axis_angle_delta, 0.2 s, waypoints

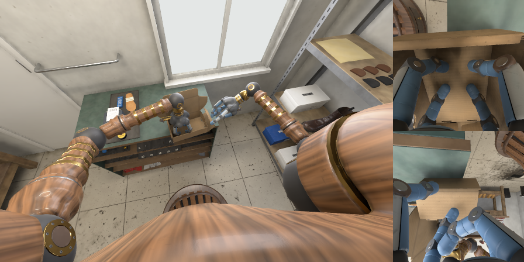R 595 -251 97, -6 76 -64, -75 39 53, 140, tips 0 -62 179, -26 0 113, 0 97 179, -12 0 179. L 601 -22 21, 0 0 -100, 66 75 0, 55, tips 0 37 179, 36 -2 178, 0 -38 179, -37 0 179. Base. Camera 97 -17 841, 49 -11 -87, -22 -98 0

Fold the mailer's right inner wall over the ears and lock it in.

right position: 0.4 1.7 -1.1; rotation: -0.09 0.06 0.99 2.0; gripper: 14.0; thumb: 0.0 0.0 0.0; index: 0.0 0.0 0.1; middle: 0.0 0.0 0.0; ring: 0.0 0.0 0.1
left position: -0.5 0.0 -1.2; rotation: 0.15 0.57 0.80 1.9; gripper: 6.0; thumb: 0.0 0.3 0.1; index: 0.4 0.2 0.1; middle: -0.2 -0.2 0.1; ring: -0.4 -0.3 0.2
base: 0.0 0.0 0.0
